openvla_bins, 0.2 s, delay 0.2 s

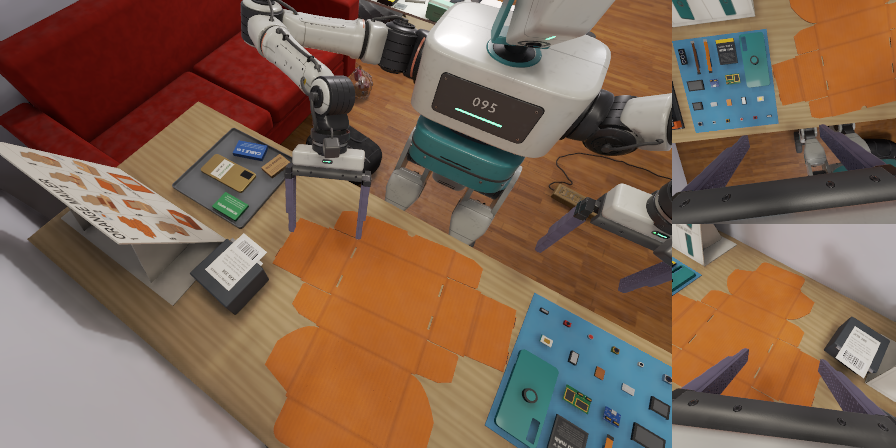R -22 8 667, -6 87 49, -99 -11 7, 128. L 427 68 551, 0 48 88, -85 -46 25, 128. Base. Camera 735, 0 -48 -88

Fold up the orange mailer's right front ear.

129 109 145 151 142 140 255 128 128 128 128 128 128 255 128 128 128
